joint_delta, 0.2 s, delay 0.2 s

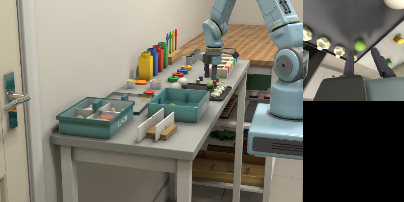R joints 38 28 -2 125 -6 31 -93, 373 -256 57, 0 0 -100, 70 -72 0, 39. Torso joints 521. Base. Camera 54 1686 516, 27 -92 -28, -96 -28 0

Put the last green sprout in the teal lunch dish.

R506514506499507488499501
